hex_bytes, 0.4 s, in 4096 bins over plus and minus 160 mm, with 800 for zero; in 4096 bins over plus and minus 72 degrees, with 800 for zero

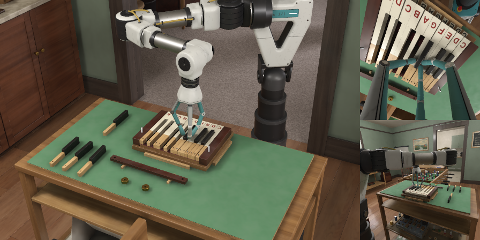R 3 998 1441, -4 100 1, 88 4 -47, 14, tips 0 -20 199, 8 7 198, -8 7 198. Base. Camera 1072, -1 54 84, 100 3 0

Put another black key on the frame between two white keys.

7FD7FD76D800800800DA980082080085381480D7B181580D800800800
